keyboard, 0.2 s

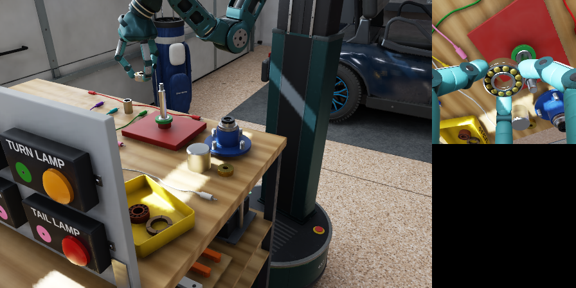R -201 291 919, -1 100 0, 100 1 -2, 36, tips 0 -27 151, 22 13 151, -23 13 151. Base. Camera 1308, 0 49 87, 100 0 0

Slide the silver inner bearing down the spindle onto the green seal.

> d30 r9 s5 q3 x15
